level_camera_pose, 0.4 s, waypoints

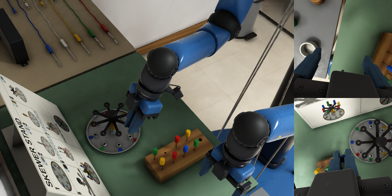R -18 794 564, -33 93 -18, -46 1 89, 13. L 208 823 403, -14 99 -10, -59 0 80, 94. Base. Camera 954, 2 77 64, 100 -3 0
R495698391467593482454501589013 L552706351486599490441500580094 B500500500

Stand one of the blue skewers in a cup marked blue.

R467694407467593482452500588000
